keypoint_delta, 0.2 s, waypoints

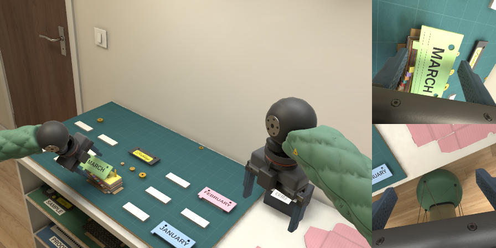R 207 515 543, 0 100 0, 64 0 -77, 110. L -269 731 939, 34 81 48, 48 -59 65, 70. Camera 1606, 3 51 86, 100 -6 0

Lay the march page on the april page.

R500500500500500500500500500 L500500500488515483513484517
